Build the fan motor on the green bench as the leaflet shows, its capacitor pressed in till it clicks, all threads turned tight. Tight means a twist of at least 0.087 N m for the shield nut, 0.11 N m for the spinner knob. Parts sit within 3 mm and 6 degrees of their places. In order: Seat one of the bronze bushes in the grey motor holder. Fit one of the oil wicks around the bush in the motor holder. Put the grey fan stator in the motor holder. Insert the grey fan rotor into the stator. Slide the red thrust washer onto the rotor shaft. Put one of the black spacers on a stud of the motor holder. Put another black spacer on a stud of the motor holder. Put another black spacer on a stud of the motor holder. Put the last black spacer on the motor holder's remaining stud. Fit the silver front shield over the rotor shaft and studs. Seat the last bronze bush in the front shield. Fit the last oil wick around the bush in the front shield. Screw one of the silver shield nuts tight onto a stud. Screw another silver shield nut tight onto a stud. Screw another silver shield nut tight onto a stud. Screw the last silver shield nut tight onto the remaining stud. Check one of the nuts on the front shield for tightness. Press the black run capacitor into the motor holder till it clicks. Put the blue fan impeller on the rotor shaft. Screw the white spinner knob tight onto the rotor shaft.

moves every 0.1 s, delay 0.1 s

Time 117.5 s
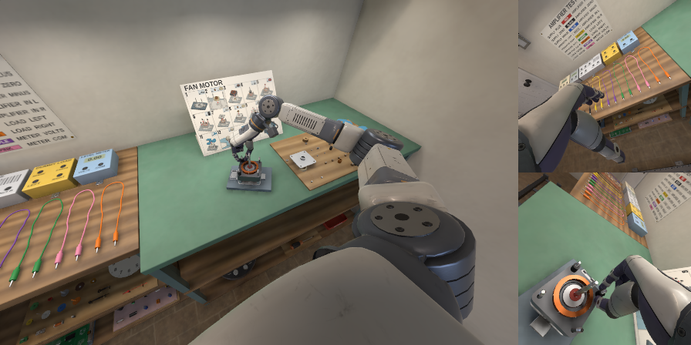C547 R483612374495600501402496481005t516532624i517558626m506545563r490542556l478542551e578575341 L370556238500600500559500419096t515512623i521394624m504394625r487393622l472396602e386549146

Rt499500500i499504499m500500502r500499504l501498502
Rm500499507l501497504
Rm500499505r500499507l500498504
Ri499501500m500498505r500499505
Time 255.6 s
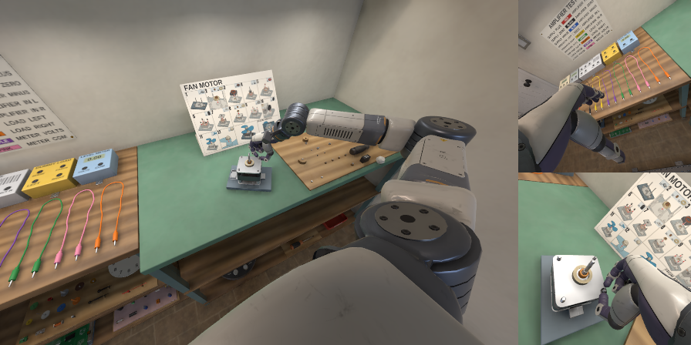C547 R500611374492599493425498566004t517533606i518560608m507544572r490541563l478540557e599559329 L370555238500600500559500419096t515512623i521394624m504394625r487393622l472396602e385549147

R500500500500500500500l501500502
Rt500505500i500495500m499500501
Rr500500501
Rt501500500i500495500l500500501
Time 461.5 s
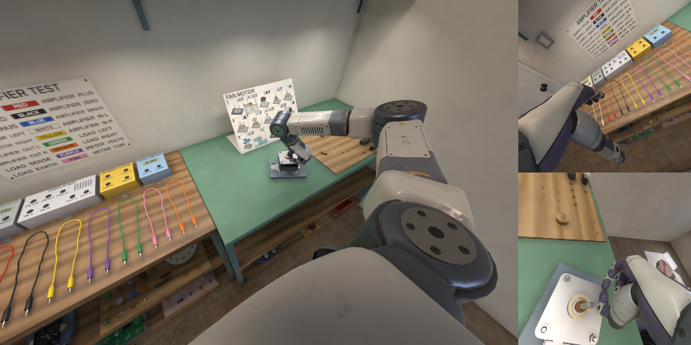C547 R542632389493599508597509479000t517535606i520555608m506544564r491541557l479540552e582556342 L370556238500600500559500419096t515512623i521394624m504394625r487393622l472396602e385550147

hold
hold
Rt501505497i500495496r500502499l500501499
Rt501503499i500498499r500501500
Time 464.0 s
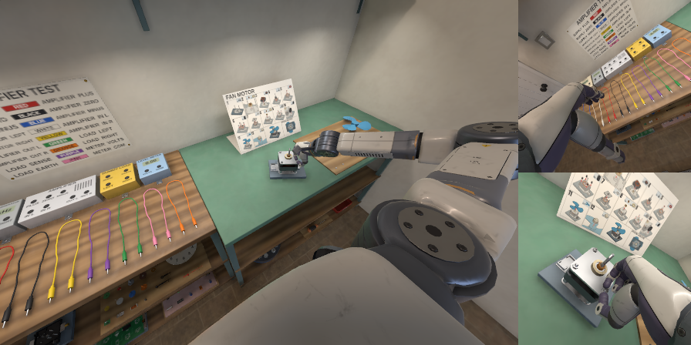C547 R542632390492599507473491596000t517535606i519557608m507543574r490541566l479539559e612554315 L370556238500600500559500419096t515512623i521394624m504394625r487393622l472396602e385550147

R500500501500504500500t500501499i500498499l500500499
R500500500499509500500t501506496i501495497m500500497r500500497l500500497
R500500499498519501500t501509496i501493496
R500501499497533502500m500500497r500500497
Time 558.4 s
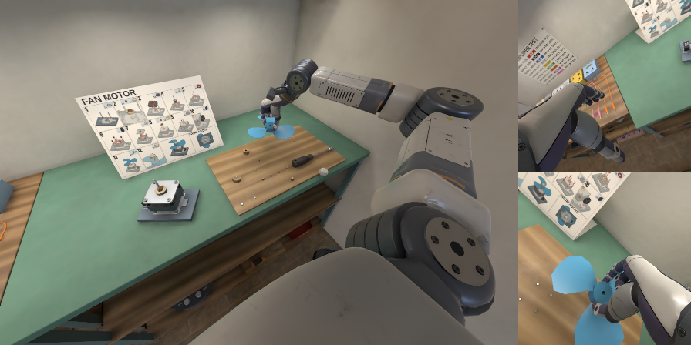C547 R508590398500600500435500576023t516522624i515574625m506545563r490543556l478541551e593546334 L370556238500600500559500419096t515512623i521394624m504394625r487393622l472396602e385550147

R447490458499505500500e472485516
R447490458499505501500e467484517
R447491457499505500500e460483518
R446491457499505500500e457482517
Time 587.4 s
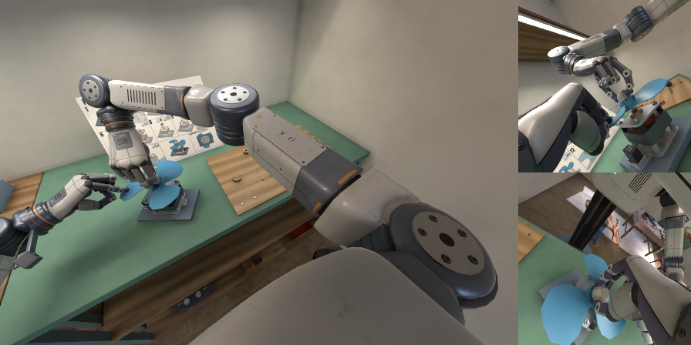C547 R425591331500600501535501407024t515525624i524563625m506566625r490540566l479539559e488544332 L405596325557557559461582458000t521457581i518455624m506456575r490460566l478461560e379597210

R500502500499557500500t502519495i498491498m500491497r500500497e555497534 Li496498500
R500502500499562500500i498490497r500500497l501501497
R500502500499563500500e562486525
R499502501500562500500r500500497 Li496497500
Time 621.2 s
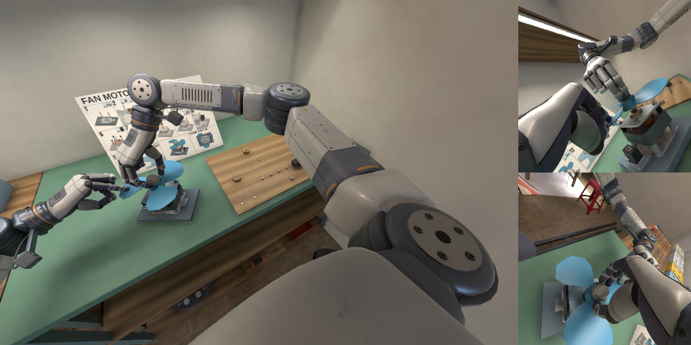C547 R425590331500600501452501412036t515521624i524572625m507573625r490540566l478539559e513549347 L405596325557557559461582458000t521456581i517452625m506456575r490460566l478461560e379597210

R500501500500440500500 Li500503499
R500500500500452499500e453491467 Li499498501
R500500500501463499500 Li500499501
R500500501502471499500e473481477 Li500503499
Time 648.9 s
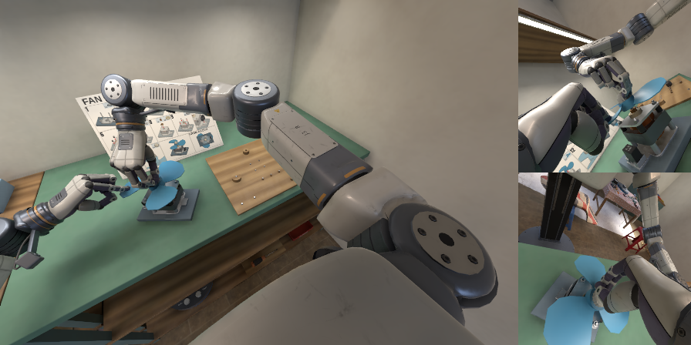C547 R425591330501600500502500400000t529552615i522557624m505559623r490543556l478541551e498545340 L405596326556557560461582459000t521456581i517450625m506456575r490460566l478461560e379598210

Rt491511495i498483494m499484494
Rt491512494i497482493m499483493
Rt491513493i497481492m499483492
Rt492514493m500483491
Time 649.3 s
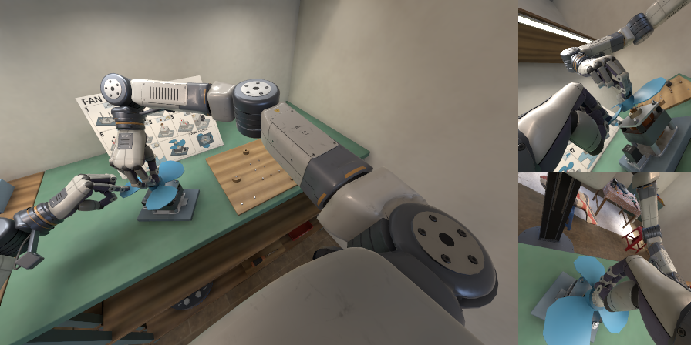C547 R425591330501600500502500400000t529552617i522556625m505558625r490543556l478541551e498545340 L405596326556557560461582459000t521456581i517450625m506456575r490460566l478461560e379598210

Rt492514493i498480492m499483491
Rt491515492m499483491 Li499499500
Rt490516492i491480492
hold
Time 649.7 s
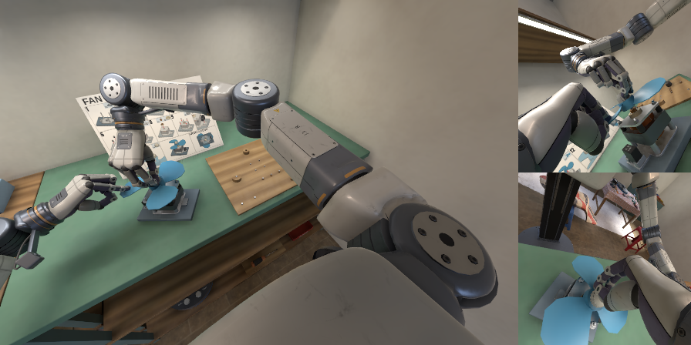C547 R424591330501600500502500400000t530551617i529556626m508557625r490543556l478541551e498544340 L405596326556557560461582459000t521456581i517450625m506456575r490460566l478461560e379598211

Rt490517491i491480491m495483491
Rt490518491i491479491
Rm496482491
Ri496478490
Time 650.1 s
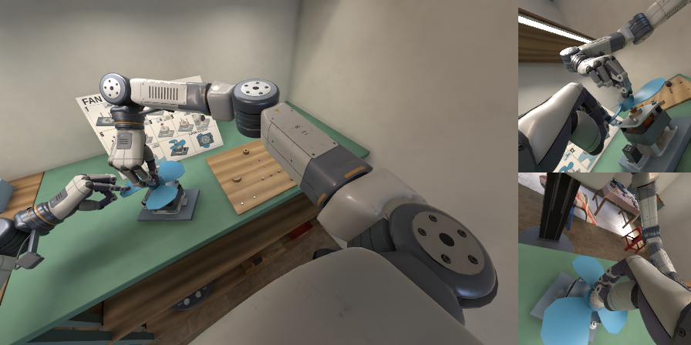C547 R424590330501600500502500400000t529552618i523557626m507557625r490543556l478541551e498544340 L405596326556557560461582459000t521456581i517449625m506456575r490460566l478461560e379598210

Rt492516491i498477490
hold
hold
Rt492517490
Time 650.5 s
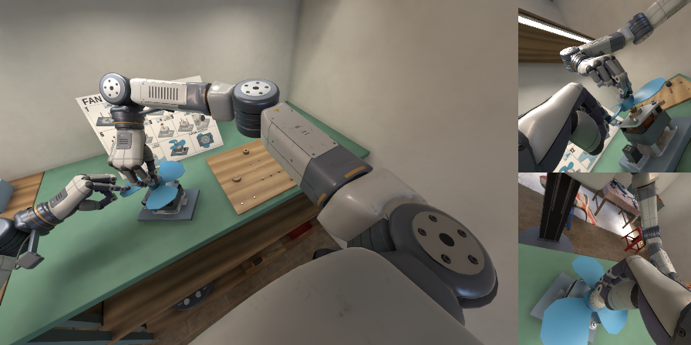C547 R424590330501600500502500400000t528553618i525558627m504554625r490543556l478541551e498544340 L405596326556557560461582459000t521456581i517449625m506456575r490460566l478461560e379598211

hold
R499502508500505501500e506495503
R499502508501510500500m501484491e511495505 Li500500499
R499502508501515500500i494476490e514497508
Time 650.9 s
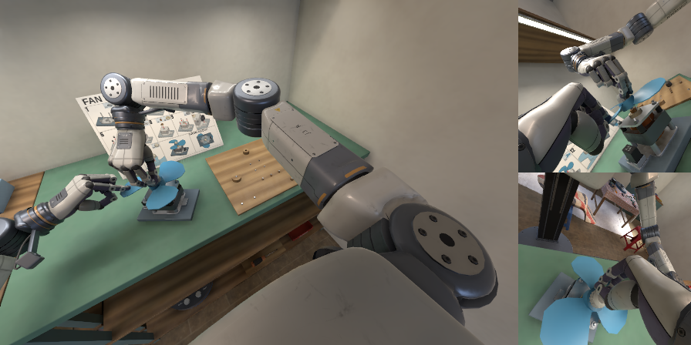C547 R425590330500600499499499400000t528553618i525557627m504554625r490543556l478541551e499544340 L405596326556557560461582459000t521456581i517449625m506456575r490460566l478461560e379598211

R498502507501517500500e516498508
R499502508500519500500
R499502508500519500500m501483491 Li500501499
R500503508500518500500 Li500501499
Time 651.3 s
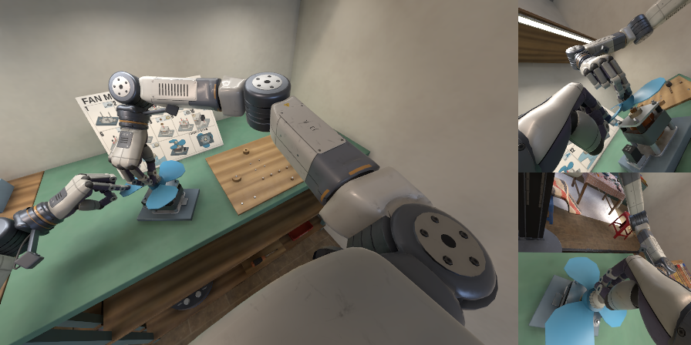C547 R424590330500600500478500402000t528552618i524557627m504553624r490543556l478541551e504542343 L405596326556557560461582459000t521456581i517448626m506456575r490460566l478461560e379598211

R501503508501516500500
R502503508501514500500t492518489i494476489 Li500502499
R503503508501512500500 Li500502499
R503503508501510500500 Li500502499
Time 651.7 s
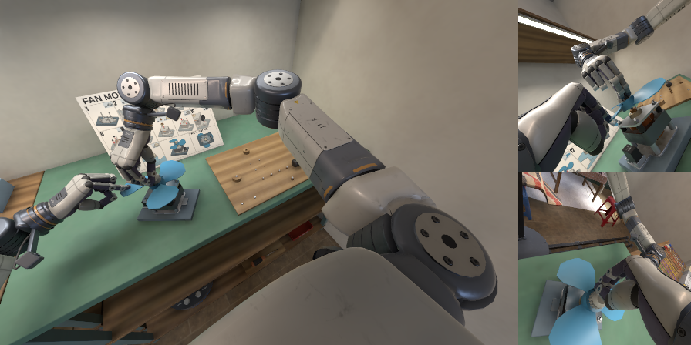C547 R424590330500600500460500408000t528552619i526557627m507554625r490543556l478541551e510542346 L405596326556557560461582459000t521456581i517448626m506456575r490460566l478461560e379598211

R502503508501509500500
Ri492476490 Li500503499
hold
hold
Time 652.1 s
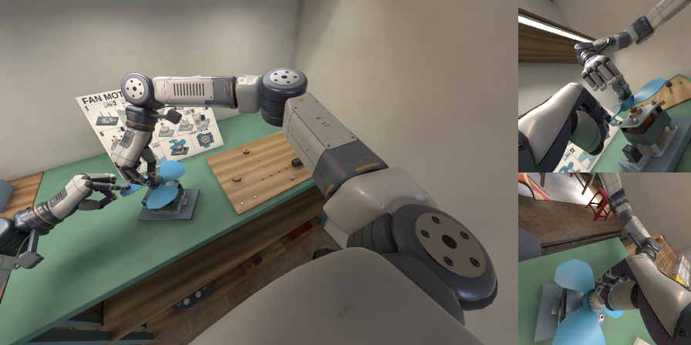C547 R424590330500600500452500412000t527552619i524557627m508554625r490543556l478541551e513541347 L405596326556557560461582459000t521456581i517448626m506456575r490460566l478461560e379598211

Rt494519489i495475489 Li500503498
hold
hold
R501502505t497518490i494477490r499500500 L500504502i501504498
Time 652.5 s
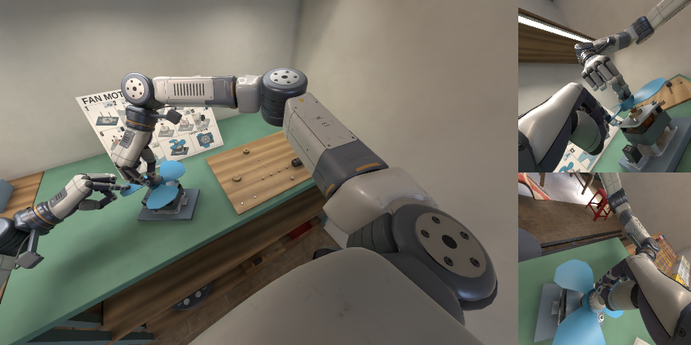C547 R424590330499600500452500412000t526552619i525557627m508554625r490543556l478541551e513541347 L405596326556557560461582459000t521456581i517448626m506456575r490460566l478461560e379598211

R500501501t495505497i496487494m498494495r500499502l500499501 L500503502
R500500501500500500500t491484504i499504498m499510499r500498506l501498505 L500502502
Rt489471505i498514499m500520501r500497507l501497506e500496500
Rt489469506i500514500m500520502r500499508l501499507 L500501501i500502499
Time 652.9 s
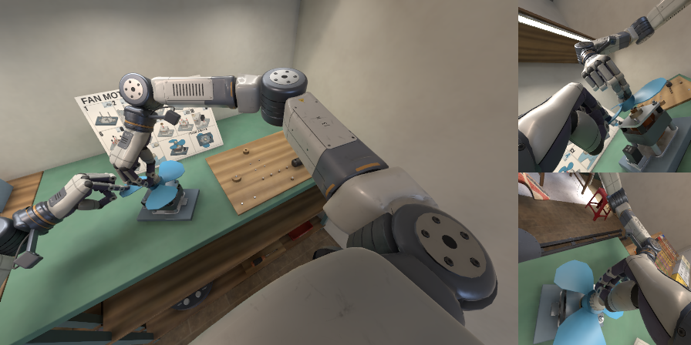C547 R423590328499600500452499412000t525549619i524558626m506556623r490541559l479540553e513541346 L405596326556557560461582459000t521456581i517451625m506456575r490460566l478461560e379598210

Rt489467505i499514499m500514501 L500501501
Rt488467504i499507499
Rt487466503m500502500l500500501 Li500500499
R500505511t485464502i500501500r500500501 Li500499500
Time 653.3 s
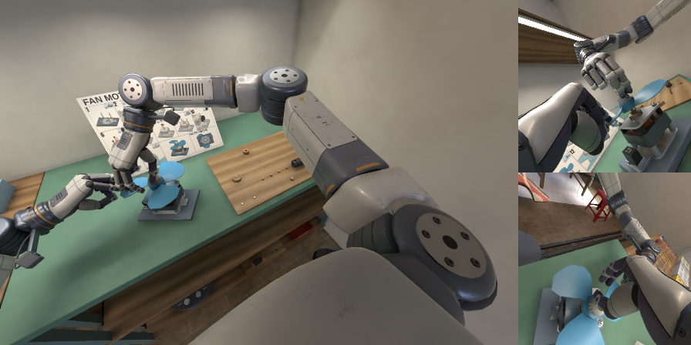C547 R423589327500600499452499412022t523537620i523574625m506574625r490540565l479539559e513541347 L405596326556557560461582459000t521456581i517452624m506456575r490460566l478461560e379598211

R501507513t484461502
R501508515t482461501 Li499498500
R501510517t481461500 Li499497500
R500511516501500500500t479467498
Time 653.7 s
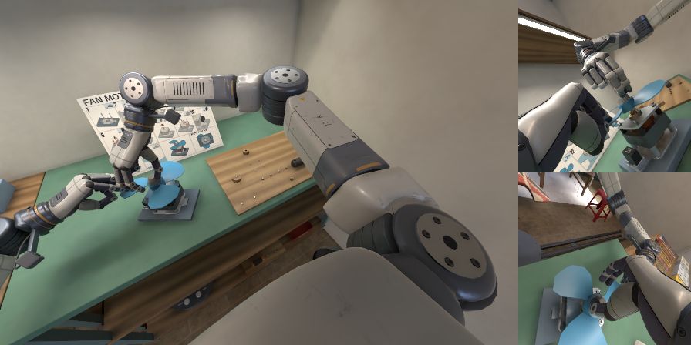C547 R424589330499600500451500413049t514510624i524574625m507575625r490540566l479539559e513540347 L405596326556557560460582459000t521456580i517453624m506456575r490460566l478461560e379598211

R501504506500500499500t503509501 Li499496501
R502499500t509520503 Li499496500
Rt510521503
R500501501t506513500
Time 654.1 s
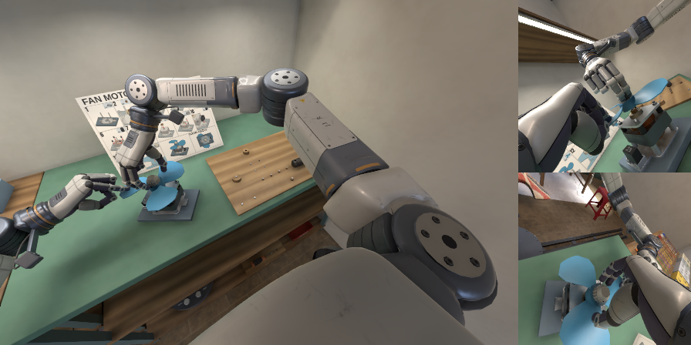C547 R425591331500600500451500413050t511510624i524574625m507575625r490540566l479539559e513542347 L405596326556557560461582458000t521456580i517451625m506456575r490460566l478461560e379598210

Rt503507500 Li499496501
Li499496501
Li499496501
Li499495501
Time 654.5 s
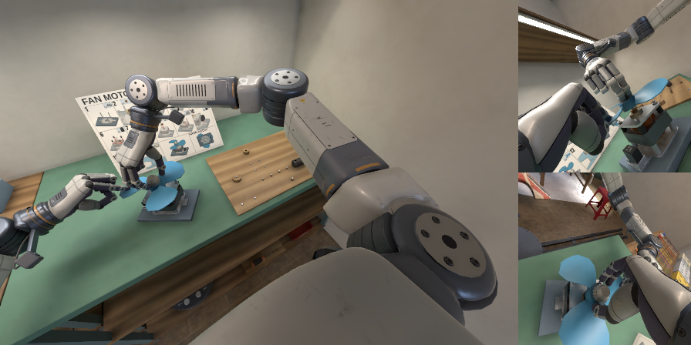C547 R425591331500600500451500413040t515519624i524574625m507575625r490540566l479539559e514541346 L405596326556557560461582458000t521456581i517450625m506456575r490460566l478461560e379598210

R501500500
hold
hold
hold
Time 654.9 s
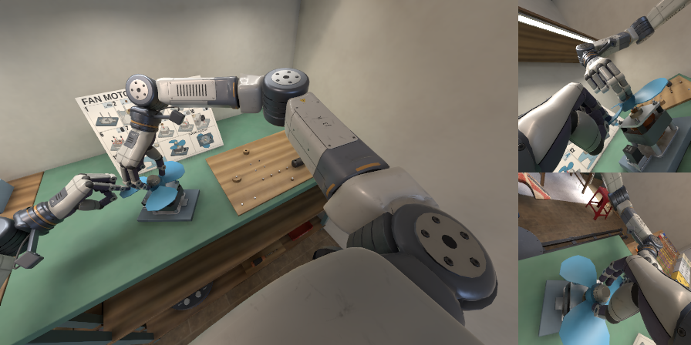C547 R425591331500600500451500413040t515519624i524574625m507575625r490540566l479539559e514541346 L405596326556557559461582458000t521456581i517449625m506456575r490460566l478461560e379598210

hold
L500499500
L500498500
L500497500
L500496500i499496500
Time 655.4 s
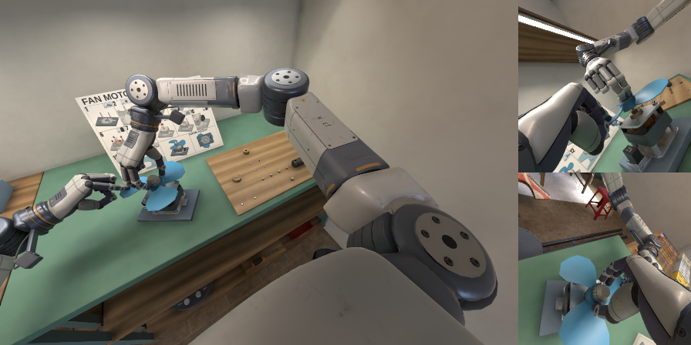C547 R425591331500600500451500413040t515519624i524574625m507575625r490540566l479539559e514541346 L405596325556557559461582458000t521456581i517449625m506456575r490460566l478461560e379597210

L500494500i500501500
L499492500i500502500
L499490499
L497487497i500501500
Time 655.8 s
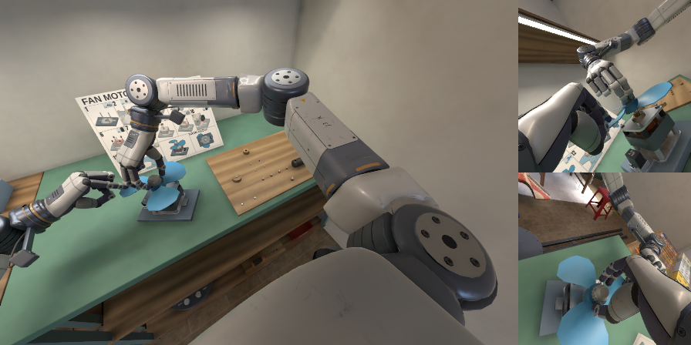C547 R425591331500600500451500413040t515519624i524574625m507575625r490540566l479539559e514541346 L405594325556557559461582458000t521456581i517452625m506456575r490460566l478461560e379597210

L494483494
L490479490
L486478485e495494490
L482480481
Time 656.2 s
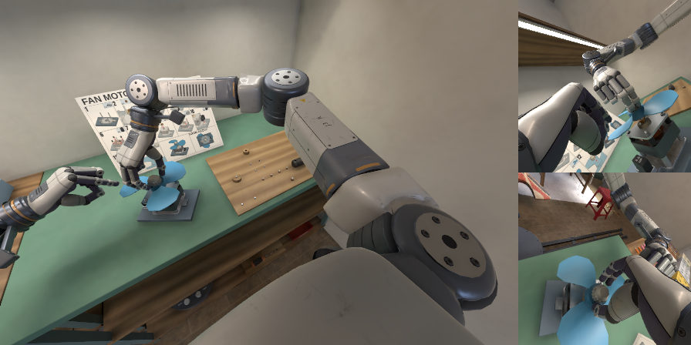C547 R425591331500600500451500413040t515519624i524574625m507575625r490540566l479539559e514541346 L403587323556557559461582458000t521456581i517452625m506456575r490460566l478461560e377594208

L479484477
L477486475
L478490476
L481494479e501501488
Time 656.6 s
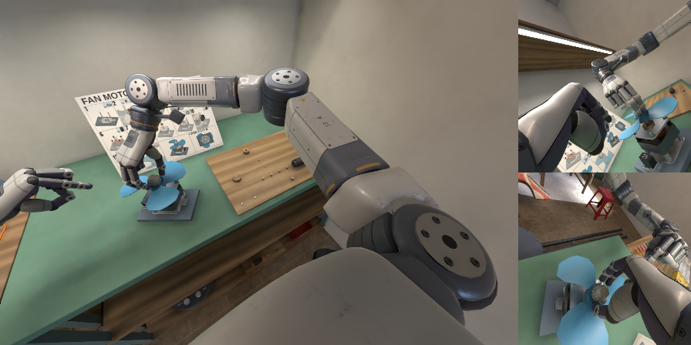C547 R425591331500600500451500413040t515519624i524574625m507575625r490540566l479539559e514541346 L395580314556557560461582458000t521456581i517452625m506456575r490460566l478461560e375591202

L484498484
L488499488
L492500492
L495499495
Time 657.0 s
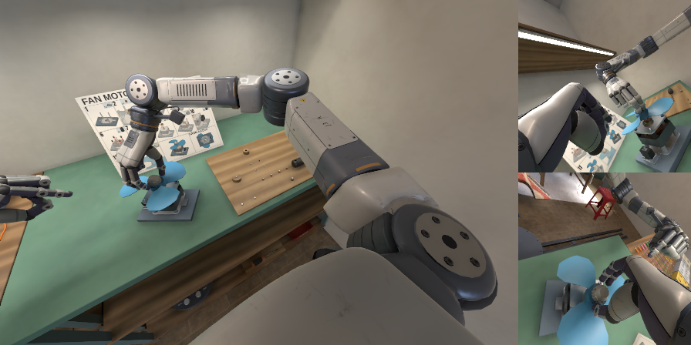C547 R425591331500600500451500413040t515519624i524574625m507575625r490540566l479539559e514541346 L389579308556557560461582458000t521456581i517452625m506456575r490460566l478461560e376592198

L498500498
hold
hold
R500499500t500504500i500496500m500495500
hold
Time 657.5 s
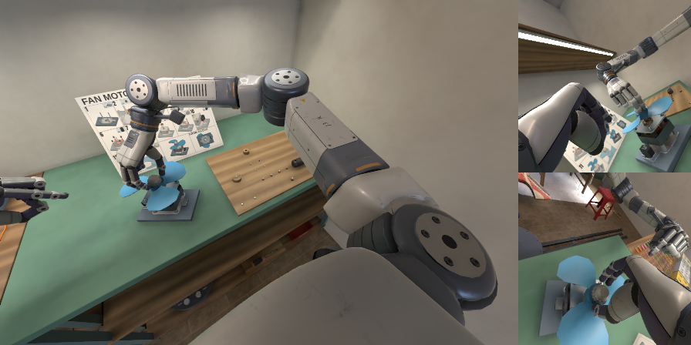C547 R425591331500600500451500413040t515519624i524574625m507575625r490540566l479539559e514541346 L388579307556557559461582458000t521456581i517452625m506456575r490460566l478461560e375591197

Rt500504500i500496500
Rt500504500i500496500m500495500
Rt500504500i500496500
Rt500504500i500496500m500495500
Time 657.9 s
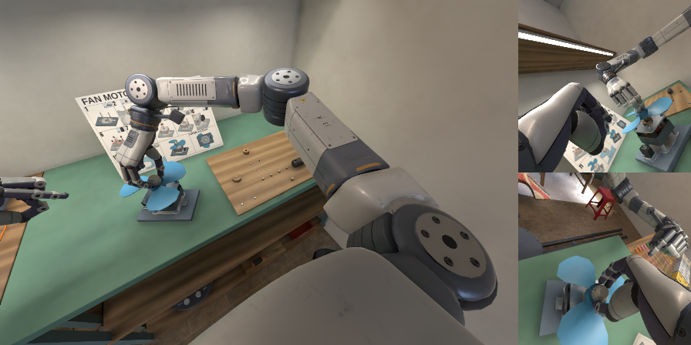C547 R425591331500600500451500413029t515524624i524569625m506568625r490540566l479539559e514541346 L388579307556557559461582458000t521456581i517452625m506456575r490460566l478461560e375591197

Rt500505500i500496500m500495500
Rt500499500i500496500m499500500
R500500500500497500500t500503499i500499500m500499499
R501500500500494500500t501508498i500498499m500497498r500500499l500500499
R500500500500490500500t501512497i499497499m500495498r500500497l501500497
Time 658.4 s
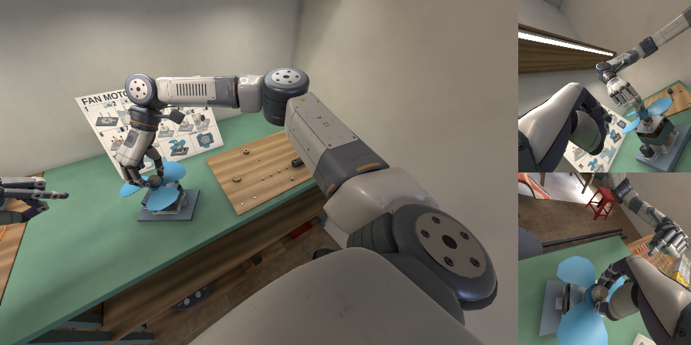C547 R425591331500600500452500412026t515524625i524566626m506566625r490540566l479539559e514541346 L388579307556557559461582458000t521456581i517452625m506456575r490460566l478461560e375591197

R500500500500488500500t500509498i499497499m500496499
R500500500500489500500r500500497
R500500499500491500500r500500497l500500497
hold
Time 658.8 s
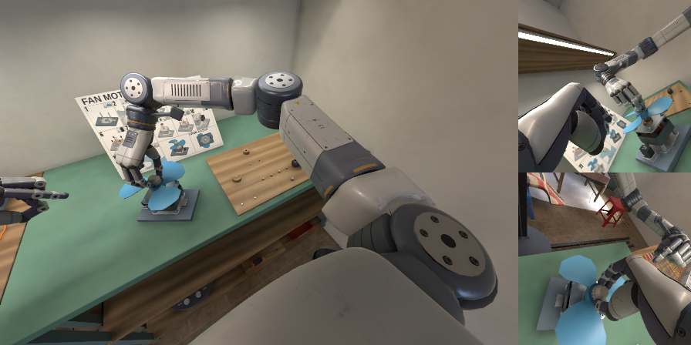C547 R425591331500600500465500406024t515527624i523566625m506566625r490540563l479539557e510543345 L388579307556557559461582458000t521456581i517452625m506456575r490460566l478461560e375591197

R500499500500498500500r500500497
Rr500500497l500501498
hold
hold
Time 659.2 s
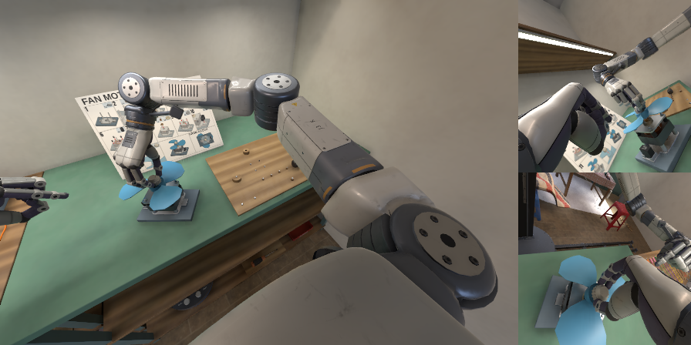C547 R425591331500600500469500405024t515527624i523566625m506566625r490540560l479539554e509543345 L388579307556557559461582458000t521456581i517452625m506456575r490460566l478461560e375591197

Rt500504499i500498499m500498499
Rt501500500i500499500m500499500r500500501l500499501
Rt500498500i500502500m500502500
Rt500496500i500505500m500505500
R500500500t499490500i500511500m500512500r500500502l500500502
Rm500510500
